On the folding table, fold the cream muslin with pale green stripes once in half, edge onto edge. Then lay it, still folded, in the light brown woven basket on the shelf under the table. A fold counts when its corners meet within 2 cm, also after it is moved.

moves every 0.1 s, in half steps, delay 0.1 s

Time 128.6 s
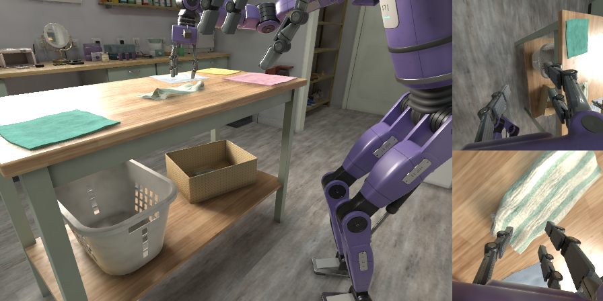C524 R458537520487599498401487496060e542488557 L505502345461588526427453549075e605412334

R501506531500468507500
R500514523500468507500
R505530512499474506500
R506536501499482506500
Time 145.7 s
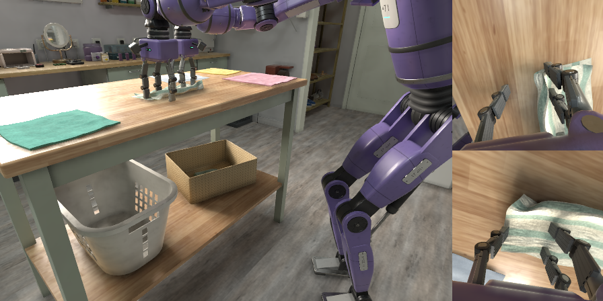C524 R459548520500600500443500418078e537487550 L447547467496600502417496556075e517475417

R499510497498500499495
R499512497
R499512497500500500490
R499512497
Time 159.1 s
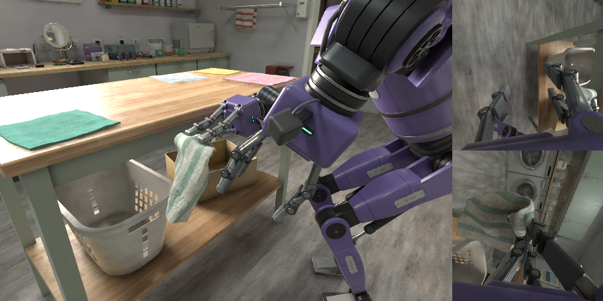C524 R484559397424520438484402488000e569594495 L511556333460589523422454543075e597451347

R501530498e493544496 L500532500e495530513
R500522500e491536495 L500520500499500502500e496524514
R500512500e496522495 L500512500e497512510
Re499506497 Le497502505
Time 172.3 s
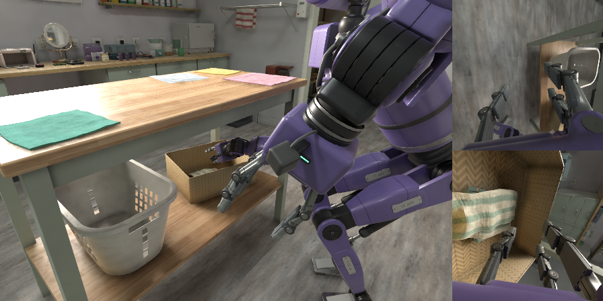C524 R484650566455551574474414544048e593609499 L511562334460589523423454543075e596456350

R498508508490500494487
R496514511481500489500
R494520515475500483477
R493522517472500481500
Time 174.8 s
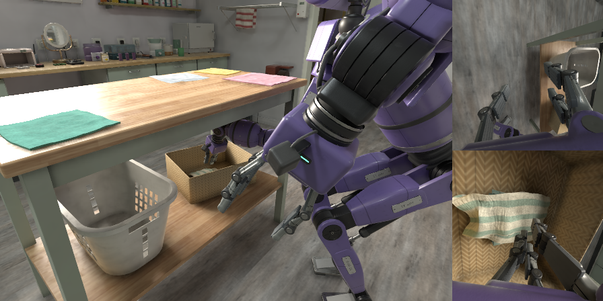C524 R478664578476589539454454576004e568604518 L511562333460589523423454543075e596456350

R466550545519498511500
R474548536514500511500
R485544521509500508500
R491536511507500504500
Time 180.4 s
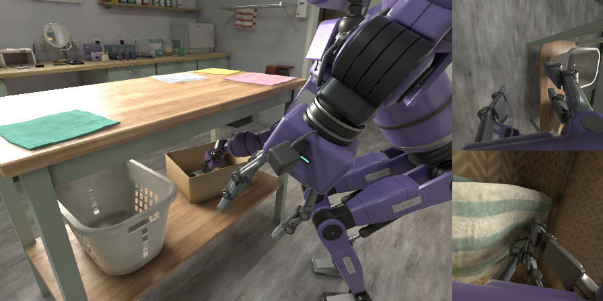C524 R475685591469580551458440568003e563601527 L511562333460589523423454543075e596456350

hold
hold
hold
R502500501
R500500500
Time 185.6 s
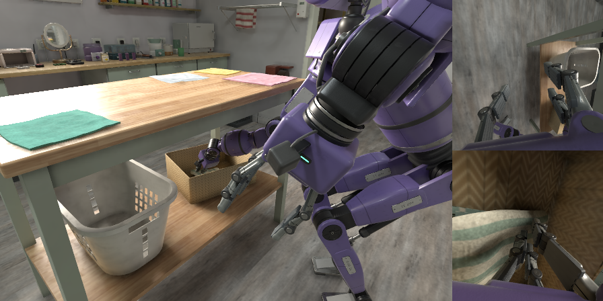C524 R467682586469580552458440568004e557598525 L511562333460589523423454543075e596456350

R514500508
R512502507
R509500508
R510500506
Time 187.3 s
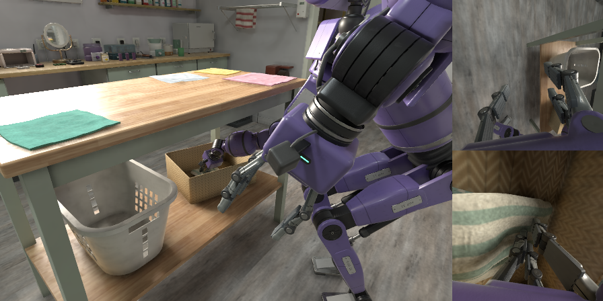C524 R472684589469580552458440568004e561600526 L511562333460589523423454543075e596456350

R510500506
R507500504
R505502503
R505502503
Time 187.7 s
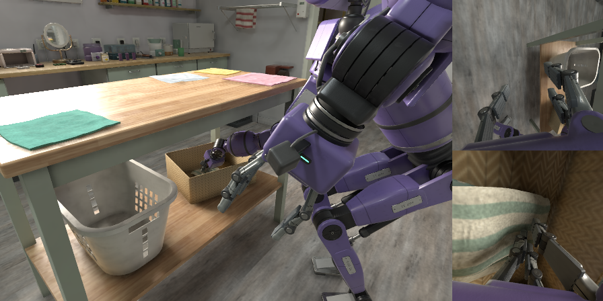C524 R474684590469580552458440568004e563601526 L511562333460589523423454543075e596456350

hold
hold
R500500500
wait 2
R503500502
R505500503
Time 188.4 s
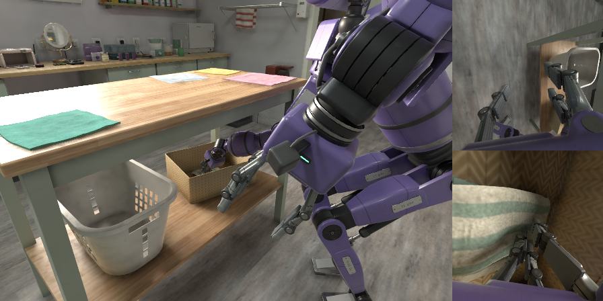C524 R474684591469580552458440568004e563601526 L511562334460589523423454543075e596456350

R509500505
R509500508
R512500507
R512500507
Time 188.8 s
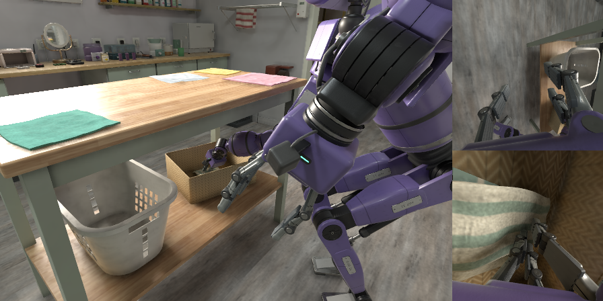C524 R476684592469580552458440568004e565602526 L511562333460589523423454543075e596456350

R512502507
R510500506
R510500506
R509500505
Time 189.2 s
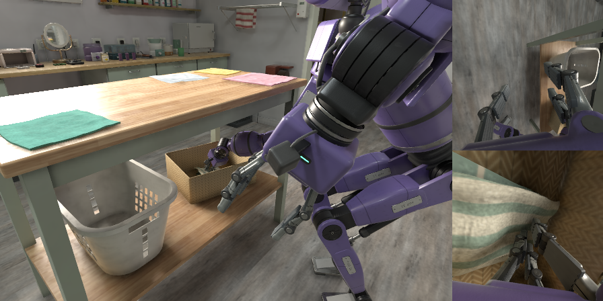C524 R479684594469580552458440568004e568603526 L511562333460589523423454543075e596456350

R506500506
R505502503
hold
hold
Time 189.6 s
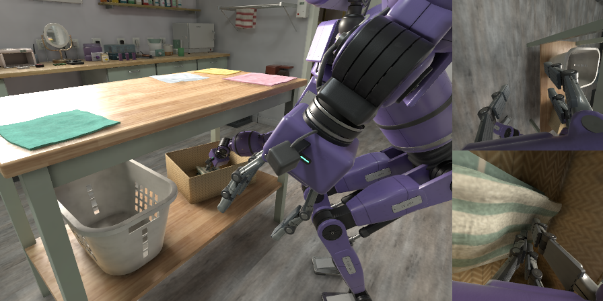C524 R480684594469580552458440568004e569603526 L511562334460589523423454543075e596456350

R500500500
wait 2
R503500502
R506500501
R510500503
R510500503
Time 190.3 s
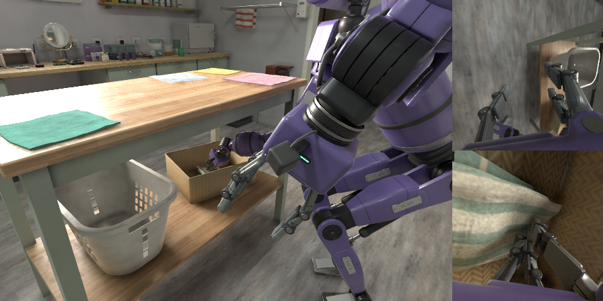C524 R481684595469580551458440568004e570604526 L511562334460589523423454543075e596456350

R508500502
R506500501
R505502503
R503500502
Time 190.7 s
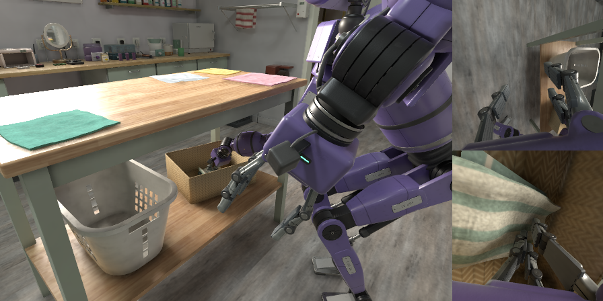C524 R482684595469580552458440568004e571604526 L511562333460589523423454543075e596456350

R502496501
R500490500
R501480498
R504470498
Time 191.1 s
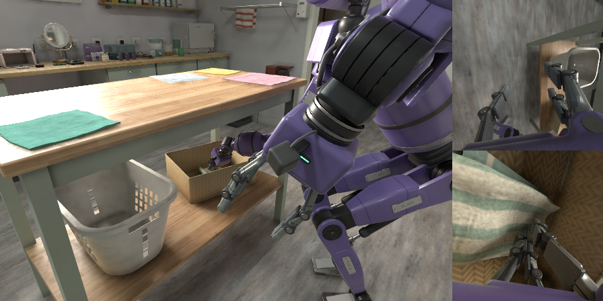C524 R483682595469580551458440568004e572605525 L511562334460589523423454543075e596456350

R511454493498500499500e529510494
R522442490494500499500e536512491
R543448486488500493500e539512488
R557460482483500490500
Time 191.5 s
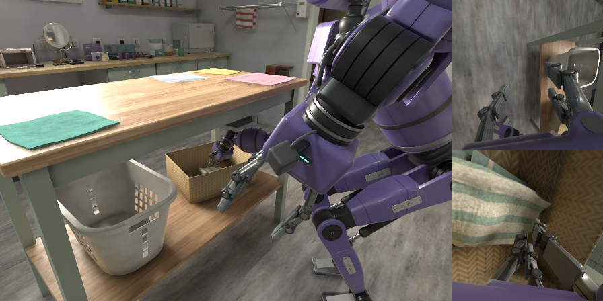C524 R487672593470582549457443570004e580607523 L511562334460589523423454543075e596456350

R561468483481500489500
R559470486483500490500
R544478489486500492500
R527488493490500494500
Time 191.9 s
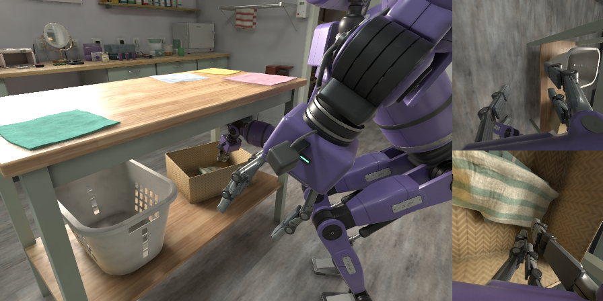C524 R500664590476589538453455576004e587609522 L511562333460589523423454543075e596456350

R514496496
hold
R500500500
hold
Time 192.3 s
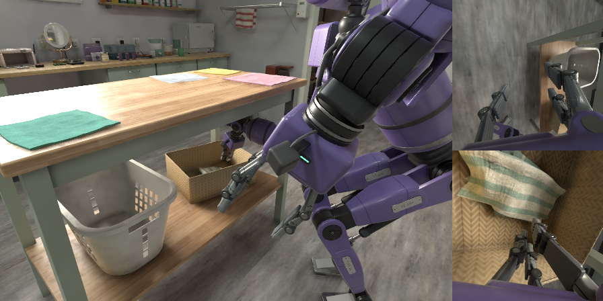C524 R502663589478591535452459578004e587609522 L511562334460589523423454543075e596456350

R498500499
R492506493498500496500
R487516483494500494500
R475528471488500493500
R465536461483500490500
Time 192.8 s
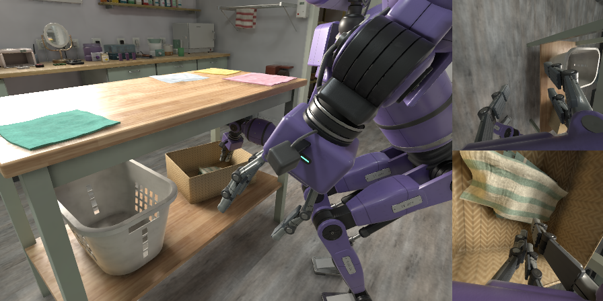C524 R500666586481593531451463579004e582608522 L511562333460589523423454543075e596456350

R465542461484500488500
R470546464486500489500
R481542477490500494500
R492536490
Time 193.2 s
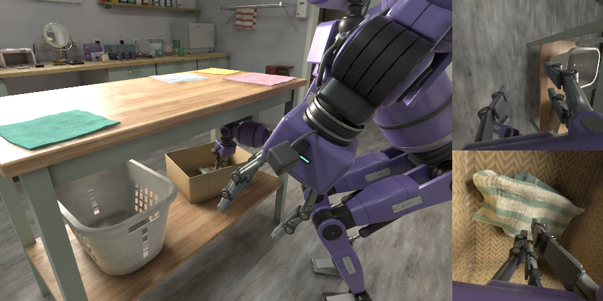C524 R493676578488597520449477583004e572605524 L511562334460589523423454543075e596456350

R499532497
R501528498
R500520500
R500512500
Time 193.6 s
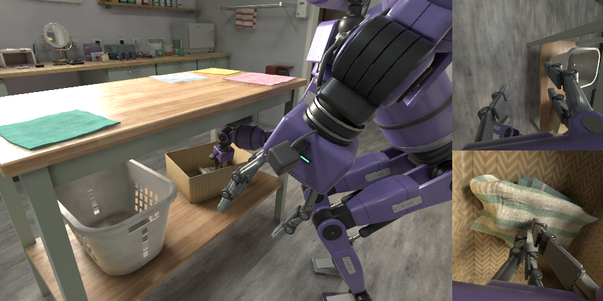C524 R492682577489597519449478583004e571605524 L511562333460589523423454543075e596456350

R498504499
R497502498
R493502496
R491500495
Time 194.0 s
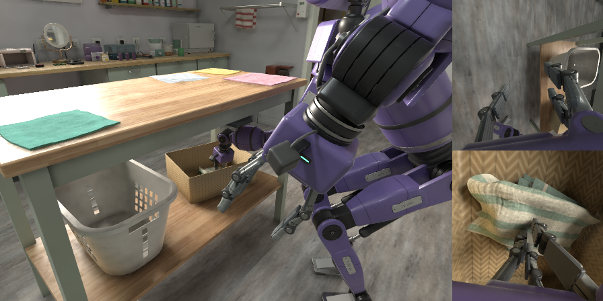C524 R492684577488597519449477583004e570604524 L511562333460589523423454543075e596456350

R490498494
R491500495
R495500497
R498500499
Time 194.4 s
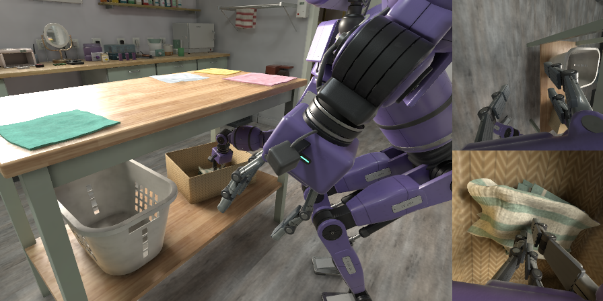C524 R490683576488597519449477583004e569604524 L511562334460589523423454543075e596456350

hold
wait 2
R500502500
R500504500
R500504500
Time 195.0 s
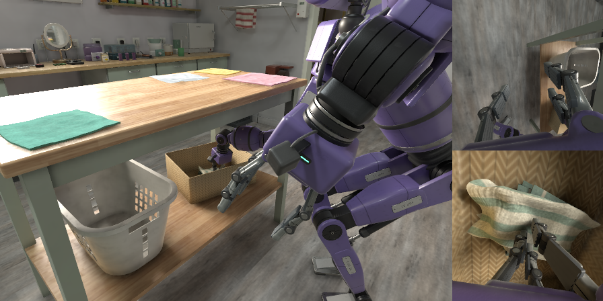C524 R490684576488597519449477583004e569604524 L511562333460589523423454543075e596456350

R500504500
R500504500
R500504500
hold
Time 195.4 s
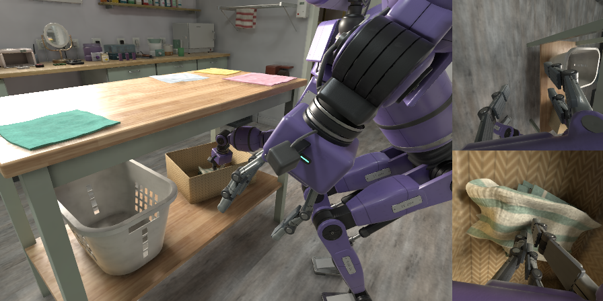C524 R490685576488597519449477583004e569604524 L511562333460589523423454543075e596456350

hold
R497502498
R494502499
R488500500
R487500499
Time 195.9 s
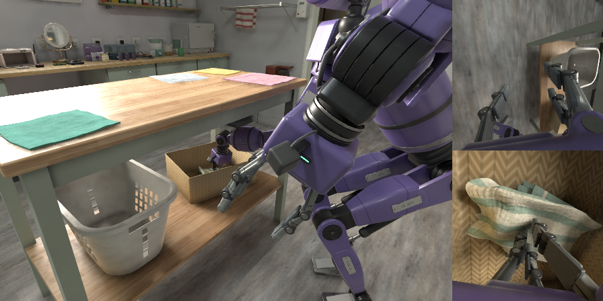C524 R489685576488597519449477583004e567603524 L511562333460589523423454543075e596456350

R482500499
R482500499
R482502499
R481502496
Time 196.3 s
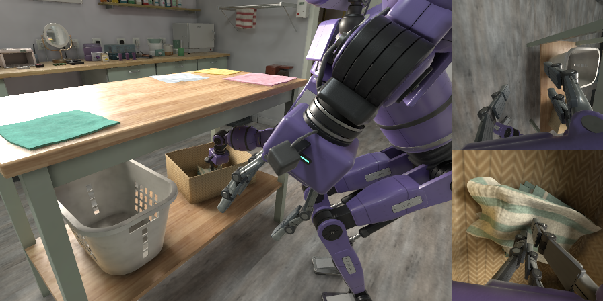C524 R485685576489597519449477583004e564601525 L511562333460589523423454543075e596456350

R482500494
R484502495
R486502496
R488500497
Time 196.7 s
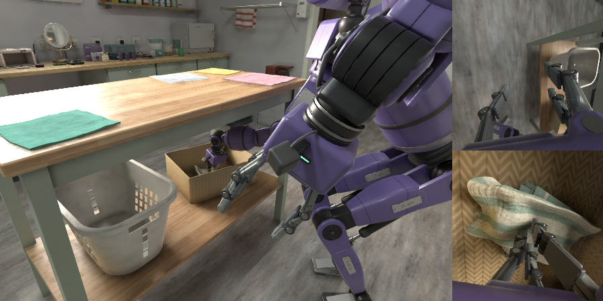C524 R482685575489597519449477583004e560600526 L511562333460589523423454543075e596456350

R492500498
R495500497
R497502498
hold
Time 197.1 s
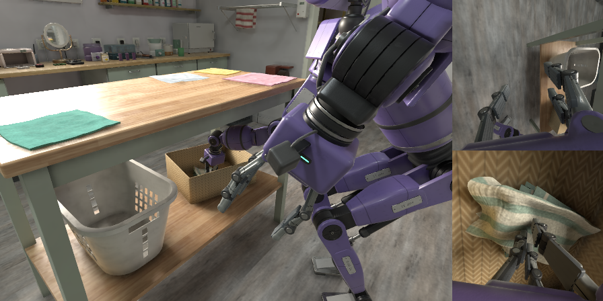C524 R480685574488597520449477583004e559599526 L511562333460589523423454543075e596456350

hold
hold
R500496500502502501500
R501492498
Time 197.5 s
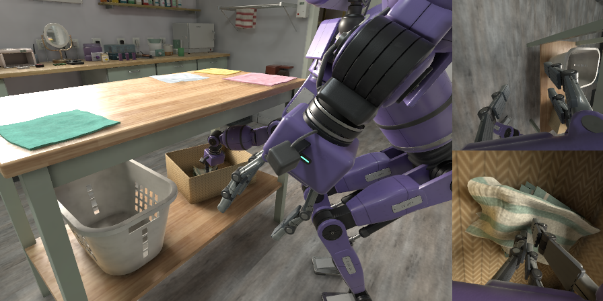C524 R480684574488597520449477583004e559599526 L511562334460589523423454543075e596456350

R499494497502500504500
R497498498504500505500
R493500496505500503500
R491500492507500504500
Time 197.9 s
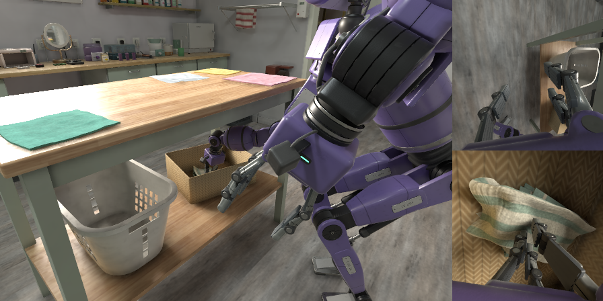C524 R479683573486596523450473582004e561600524 L511562334460589523423454543075e596456350

R489500491509500505500
R489500491510500506500
R489500491509500505500
R492502490509500505500
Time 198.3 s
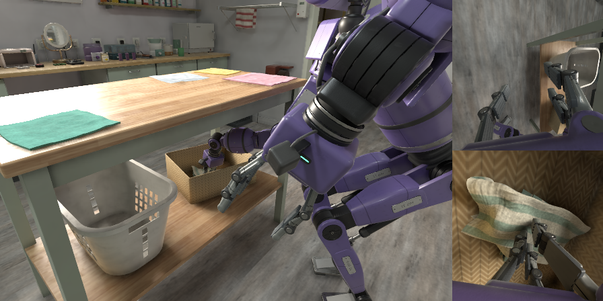C524 R477683571482594529451466580004e562601521 L511562334460589523423454543075e596456350

R491500492507500504500
R493500496505500503500
R495500497
R499500497502500501500
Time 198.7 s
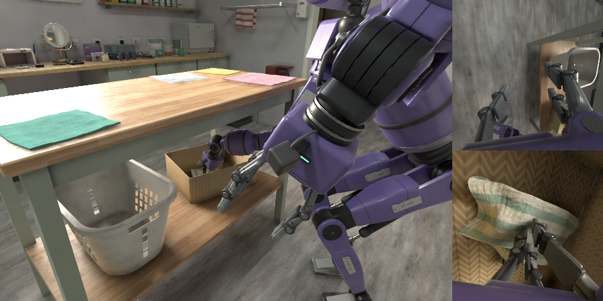C524 R475683570480592533452461579004e562601519 L511562333460589523423454543075e596456350

hold
hold
hold
R500490500498500499500
R502478501495500497500
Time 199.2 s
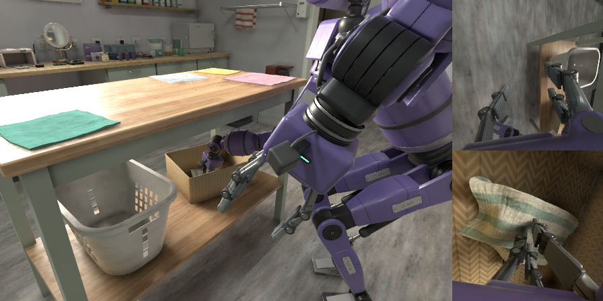C524 R475683570480592533452461579004e563602519 L511562333460589523423454543075e596456350

R512466500491502492500
R523462497485506486500
R537476492480510483500e496498511
R548494489479512481500
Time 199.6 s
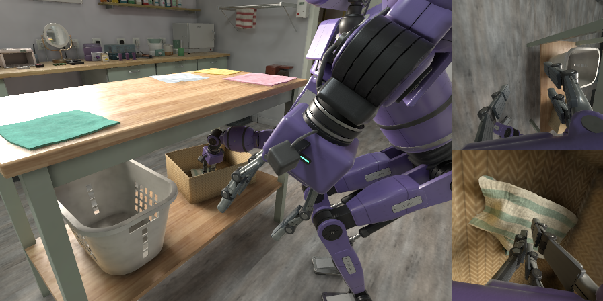C524 R479676569487596525452472583004e562601520 L511562333460589523423454543075e596456350

R554506488478514478500
R554506488478514478500
R554508488478514478500
R549514487479514481500
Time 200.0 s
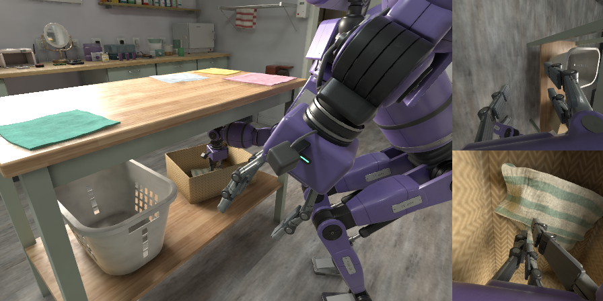C524 R491677566504599509458493591004e561601522 L511562333460589523423454543075e596456350

R533526492487510487500
R516536496494504494500
R505534499
R502526501
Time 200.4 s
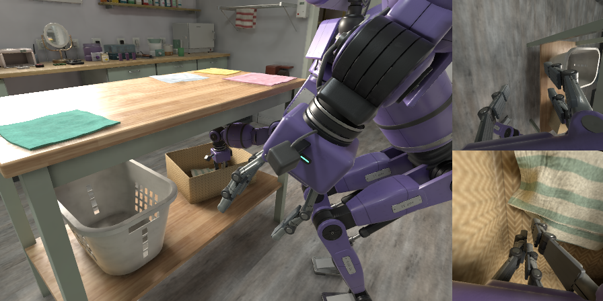C524 R497683565513599500464504593004e560600524 L511562333460589523423454543075e596456350

R500518500500500500500
R498510499
R498504499
R499502502
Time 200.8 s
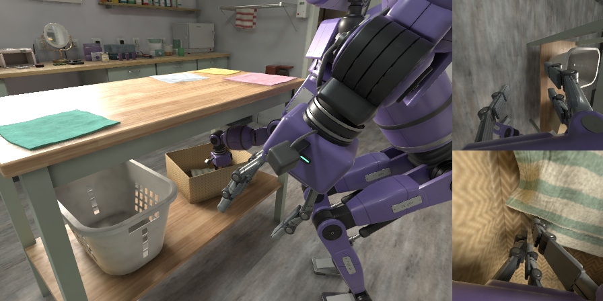C524 R497686565513599500464505593004e559599525 L511562334460589523423454543075e596456350

hold
hold
hold
R500502500
R498506499
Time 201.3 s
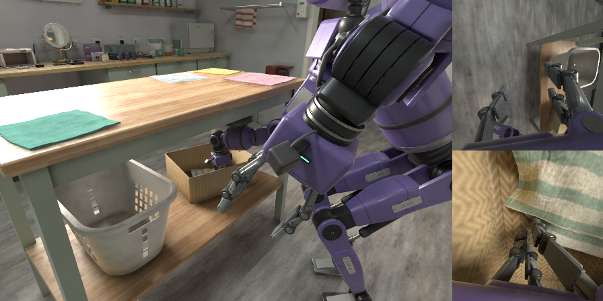C524 R497687565513599500464504593004e559599525 L511562333460589523423454543075e596456350

R497508501
R497506501
R499506502
R500506500
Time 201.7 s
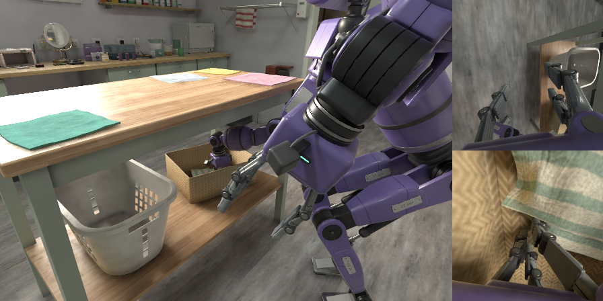C524 R496688565513599500464504593004e558598526 L511562333460589523423454543075e596456350

R500506500
R500508500
R501510498
R501500498
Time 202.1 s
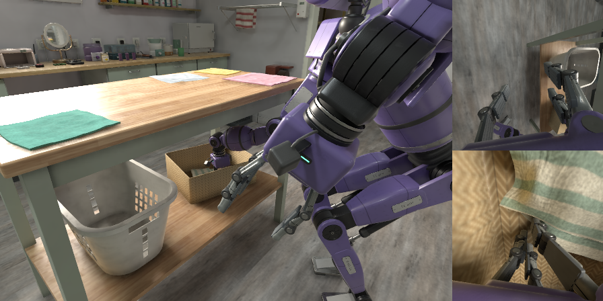C524 R496689565512599501464504593003e557598526 L511562333459589523423453543075e596456350

hold
hold
hold
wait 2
R501502498499500497500
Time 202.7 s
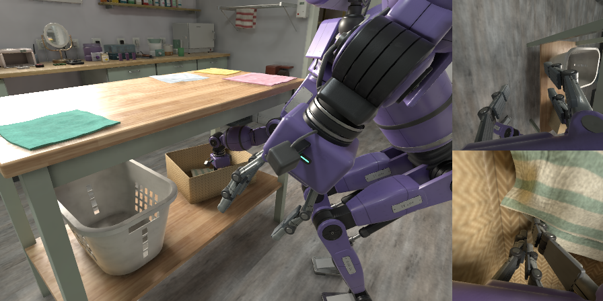C524 R496689565512599500464504593004e557598526 L511562333460589523423454543075e596456350

hold
R503504499501496498500
R504504500498492499500
R506504501497484498500
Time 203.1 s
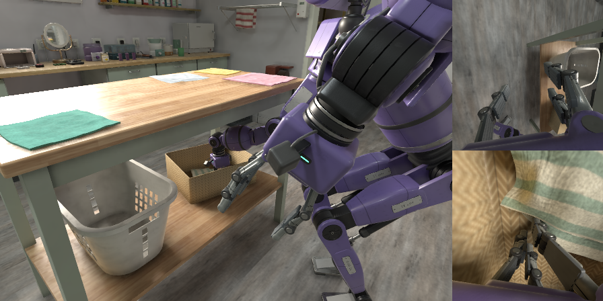C524 R496689565513599501462504592004e557598527 L511562333460589523423454543075e596456350

R508504502498478496500
R511502502498476496500
R512504503497474498500
R511504504497472498500
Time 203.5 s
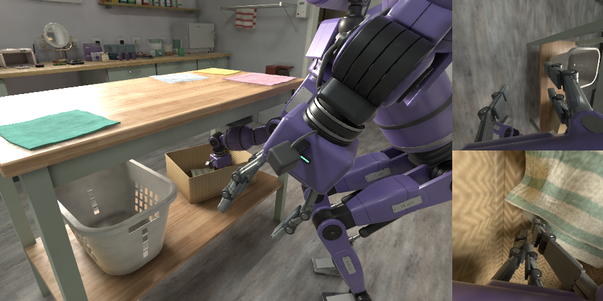C524 R498689566514599501448507585004e559599528 L511562333460589523423454543075e596456350

R510502503498472496500
R510502503498472496500
R510504503498474496500
R509504505498480496500
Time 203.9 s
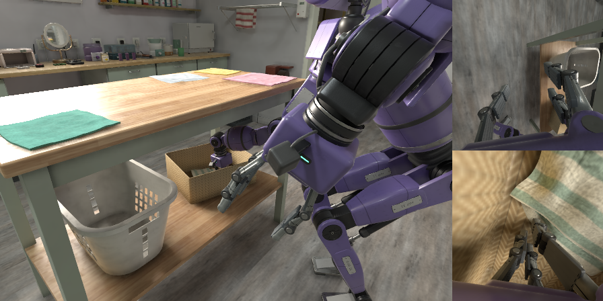C524 R499689567515599502431509572004e560599529 L511562333460589523423454543075e596456350

R507504504498486499500
R504504500498492499500
hold
hold
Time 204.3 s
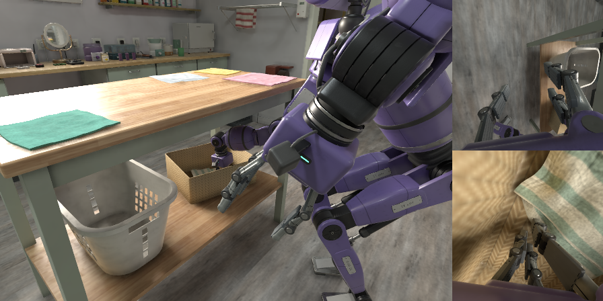C524 R500689567516599502425511566004e561599530 L511562333460589523423454543075e596456350

R501500498501500498500
R501494498
R500484500
R500476500
